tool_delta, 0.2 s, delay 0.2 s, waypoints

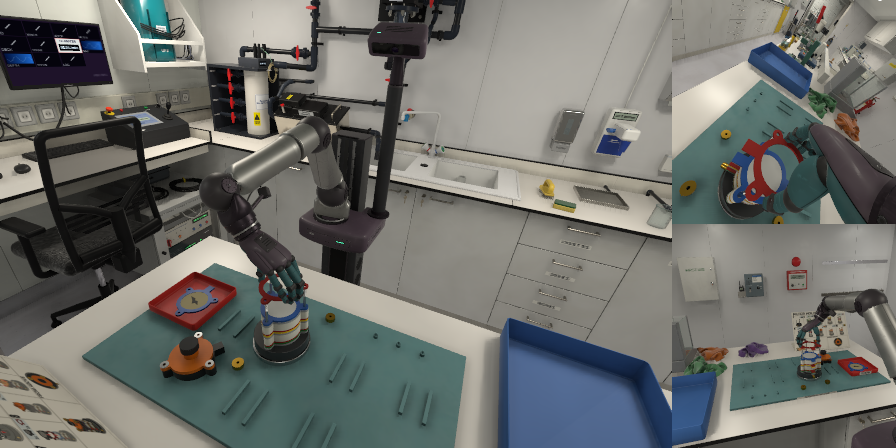R -99 468 571, 3 100 6, 90 0 -44, 83, tips 15 1 125, 20 99 125, 4 99 125, -13 95 121, -28 95 107. Base. Camera 661, 3 47 88, 100 -6 0

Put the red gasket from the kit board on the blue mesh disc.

R501500514500500500486t500527499i500483502m500490500r500501500l500501499 B500500500
